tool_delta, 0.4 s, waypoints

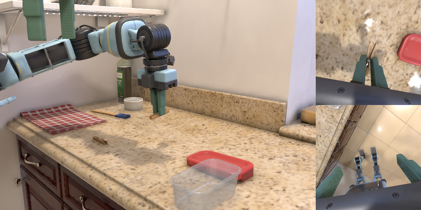R -149 -3 447, 0 100 0, -4 0 -100, 110. L 3 219 841, 7 100 6, 72 0 -69, 11. Camera 347, 0 23 97, 100 0 0

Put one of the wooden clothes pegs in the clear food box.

R500500500 L413618492500508501490
